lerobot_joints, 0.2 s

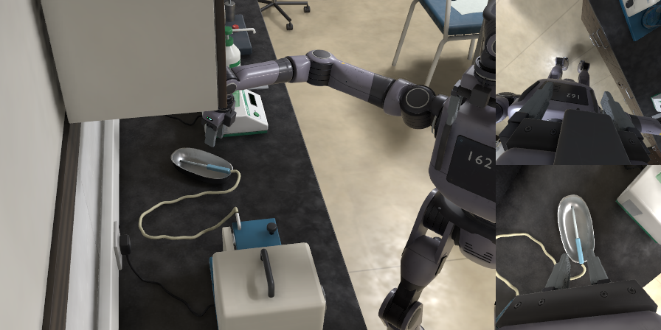R joints 61 93 -53 69 78 -93 -122, 314 -723 1004, 1 -20 -98, -99 -12 1, 34. L joints 159 -7 -107 57 -19 109 -114, 276 -46 1331, 0 0 -100, 0 -100 0, 94. Torso joints 378. Camera 1410 218 2161, -60 -45 -66, -60 80 0
{"right_j1.pos": 61.5, "right_j2.pos": 92.6, "right_j3.pos": -53.2, "right_j4.pos": 68.7, "right_j5.pos": 77.9, "right_j6.pos": -92.8, "right_j7.pos": -121.8, "right_grip.pos": 36, "left_j1.pos": 158.7, "left_j2.pos": -7.0, "left_j3.pos": -106.6, "left_j4.pos": 57.4, "left_j5.pos": -19.4, "left_j6.pos": 108.6, "left_j7.pos": -113.8, "left_grip.pos": 100, "t1.pos": 378.3}

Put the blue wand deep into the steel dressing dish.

{"done": true}
